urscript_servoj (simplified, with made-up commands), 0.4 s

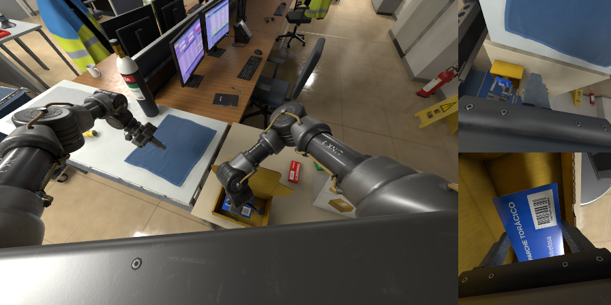R joints 70 -4 -125 112 -72 -34 142, 299 -61 101, 10 -5 -99, -91 40 -11, 87. L joints 75 28 -104 40 -72 47 -8, 569 282 192, -23 -60 -77, 94 -35 0, 0. Torso joints 930. Base. Head -4 57. Camera 119 -5 812, 54 -4 -84, -8 -100 0
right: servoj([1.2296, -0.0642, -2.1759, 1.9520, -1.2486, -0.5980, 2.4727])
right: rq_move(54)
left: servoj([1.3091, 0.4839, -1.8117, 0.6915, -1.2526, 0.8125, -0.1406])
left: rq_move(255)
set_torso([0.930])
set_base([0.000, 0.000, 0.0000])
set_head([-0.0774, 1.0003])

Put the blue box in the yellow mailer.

right: servoj([1.0932, -0.0184, -2.2142, 1.7165, -1.0932, -0.6629, 2.1917])
right: rq_move(77)
left: servoj([1.3084, 0.4845, -1.8141, 0.6897, -1.2515, 0.8159, -0.1426])
set_base([0.000, 0.000, -0.0003])
